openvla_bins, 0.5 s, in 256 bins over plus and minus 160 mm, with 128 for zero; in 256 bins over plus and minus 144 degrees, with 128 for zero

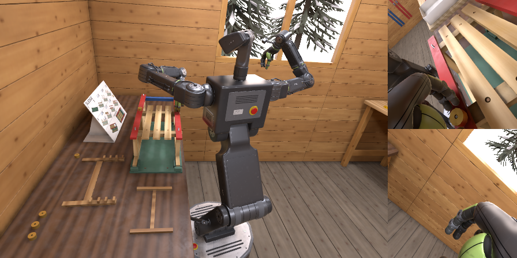R 468 -415 1550, -7 87 48, -19 -49 85, 34, tips 15 22 125, 24 71 126, 6 72 126, -10 40 66, -22 39 60. L -105 -131 1490, -7 87 49, -9 -49 87, 33, tips 15 -22 124, 23 -71 125, 6 -71 125, -10 -40 66, -22 -39 60. Base. Camera 831, 7 -87 -48

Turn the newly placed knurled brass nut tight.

128 128 128 128 128 128 92 128 128 128 128 128 128 128 128 128 128 128 128 128 128 128 126 127 129 128 128 128 60 128 126 128 128 134 128 128 134 128 128 128 129 129 128 128 128 128 128
